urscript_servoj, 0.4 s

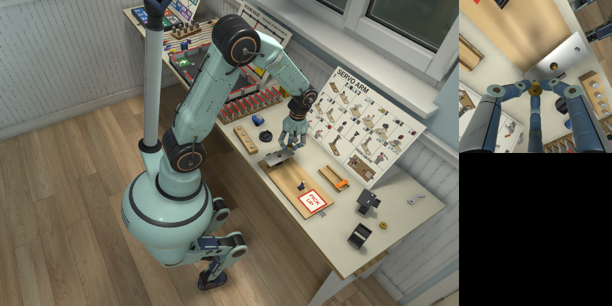R joints 1 9 118 -1 42 -117, 381 -9 839, -2 -2 -100, -45 89 0, 20, tips 0 -17 146, 15 9 147, -16 9 146. Torso joints 145. Base. Camera -189 -667 1734, 28 60 -75, 91 -41 2
servoj([0.0117, 0.1657, 2.0633, -0.0201, 0.7339, -2.0363])
rq_move(220)
set_thumb([0.000, -0.017, 0.146])
set_index([0.015, 0.009, 0.147])
set_middle([-0.016, 0.009, 0.146])
set_torso([0.145])
set_base([0.000, 0.000, 0.0000])

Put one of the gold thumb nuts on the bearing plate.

servoj([0.0113, 0.1797, 2.0719, -0.0334, 0.7090, -2.0380])
rq_move(246)
set_thumb([0.000, -0.011, 0.144])
set_index([0.008, 0.004, 0.143])
set_middle([-0.010, 0.005, 0.143])
